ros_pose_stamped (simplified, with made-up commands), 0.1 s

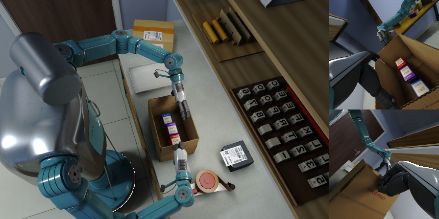R 463 -135 192, 16 70 -69, 13 68 72, 0, tips 14 37 124, 21 49 122, 4 51 123. L 516 62 204, 3 -18 -98, -11 98 -18, 96, tips 15 37 106, 21 -130 107, 4 -130 108. Base. Camera 292 -455 1161, 14 47 -87, 98 -22 4
right_pose: {position: {x: 0.4633, y: -0.1347, z: 0.1917}, orientation: {x: 0.093, y: 0.915, z: 0.389, w: 0.047}}
right_gripper: {position: 0.0000}
right_thumb: {thumb_x: 0.0135, thumb_y: 0.0370, thumb_z: 0.1243}
right_index: {index_x: 0.0210, index_y: 0.0487, index_z: 0.1224}
right_middle: {middle_x: 0.0045, middle_y: 0.0515, middle_z: 0.1232}
left_pose: {position: {x: 0.5162, y: 0.0622, z: 0.2038}, orientation: {x: -0.057, y: 0.994, z: -0.091, w: 0.012}}
left_gripper: {position: 0.0960}
left_thumb: {thumb_x: 0.0147, thumb_y: 0.0371, thumb_z: 0.1056}
left_index: {index_x: 0.0214, index_y: -0.1297, index_z: 0.1072}
left_middle: {middle_x: 0.0038, middle_y: -0.1304, middle_z: 0.1084}
base: {forward: 0.0000, left: 0.0000, turn_left: 0.000}

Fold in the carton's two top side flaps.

right_pose: {position: {x: 0.4639, y: -0.1307, z: 0.1920}, orientation: {x: 0.092, y: 0.915, z: 0.390, w: 0.047}}
right_gripper: {position: 0.0083}
right_thumb: {thumb_x: 0.0141, thumb_y: 0.0372, thumb_z: 0.1239}
right_index: {index_x: 0.0211, index_y: 0.0631, index_z: 0.1280}
right_middle: {middle_x: 0.0035, middle_y: 0.0605, middle_z: 0.1272}
left_pose: {position: {x: 0.5199, y: 0.0590, z: 0.1906}, orientation: {x: -0.088, y: 0.995, z: -0.044, w: 0.011}}
left_thumb: {thumb_x: 0.0157, thumb_y: 0.0331, thumb_z: 0.1096}
left_index: {index_x: 0.0213, index_y: -0.1298, index_z: 0.1064}
left_middle: {middle_x: 0.0038, middle_y: -0.1301, middle_z: 0.1087}
base: {forward: 0.0000, left: 0.0001, turn_left: 0.000}
